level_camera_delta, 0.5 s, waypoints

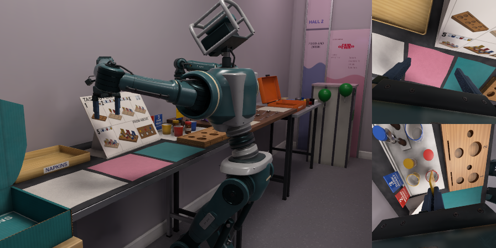R -32 221 1786, 0 100 -1, 82 0 -57, 3. L -332 220 1348, 0 100 0, 52 0 86, 110. Base. Camera 1263, 0 19 98, 100 0 0

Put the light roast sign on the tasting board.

R532507430500501499501 L500500500 B500500500
